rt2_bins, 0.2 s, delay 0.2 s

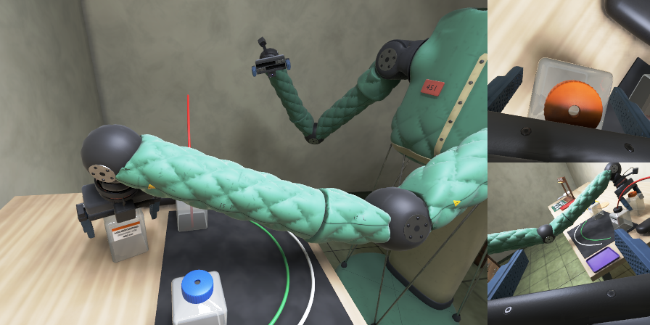R 535 -377 321, 41 91 -10, 87 -42 -24, 110. L 1042 5 63, 8 -41 -91, -98 -20 0, 110. Camera 982 494 420, -34 -83 -43, -93 36 5

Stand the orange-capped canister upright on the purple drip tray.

0 128 128 128 128 128 128 0 127 127 128 128 128 128 151
